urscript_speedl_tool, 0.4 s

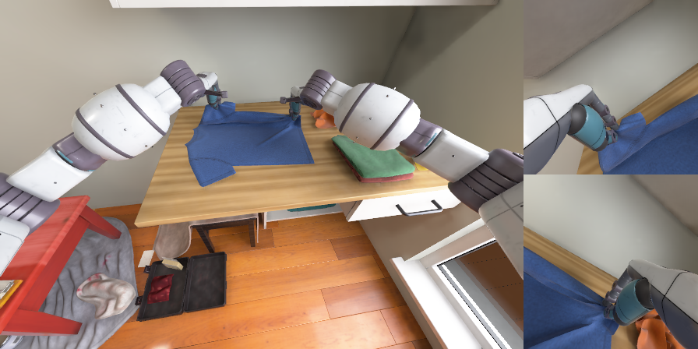R 140 365 717, -1 94 35, -1 -35 94, 0, tips 21 44 154, 32 61 154, 5 59 153. L -184 302 688, -1 88 48, 1 48 -88, 0, tips 21 -46 153, 32 -62 155, 5 -61 153. Base. Head 0 46. Camera 1228, 0 72 69, 100 0 0

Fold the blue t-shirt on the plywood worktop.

speedl(in_tool([-0.006, -0.033, -0.011, -0.24, 0.00, 0.00]), a=5) # right
rq_move(255) # right
set_thumb([0.000, 0.000, 0.000]) # right
set_index([0.000, 0.000, 0.000]) # right
set_middle([0.000, 0.000, 0.000]) # right
speedl(in_tool([0.000, 0.078, -0.002, 0.09, 0.02, -0.01]), a=5) # left
rq_move(255) # left
set_thumb([0.000, 0.000, 0.000]) # left
set_index([0.000, 0.000, 0.000]) # left
set_middle([0.000, 0.000, 0.000]) # left
set_base([0.000, 0.000, 0.000])
set_head([0.00, 0.00])
